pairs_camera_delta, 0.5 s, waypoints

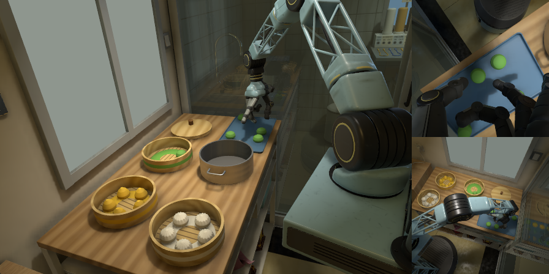R 266 -97 1387, 16 95 27, -85 27 -45, 53, tips 0 -38 176, 30 126 156, 0 38 178, -30 -25 119. Camera 654, -8 -89 -45

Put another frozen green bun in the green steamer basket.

position x=+9 y=+56 z=+32 rotation rx=+0.0 ry=+2.0 rz=+0.4 grip=+1 thumb thumb_x=+0 thumb_y=+0 thumb_z=+0 index index_x=+0 index_y=-1 index_z=+0 middle middle_x=+0 middle_y=+0 middle_z=+0 ring ring_x=+0 ring_y=+0 ring_z=+0
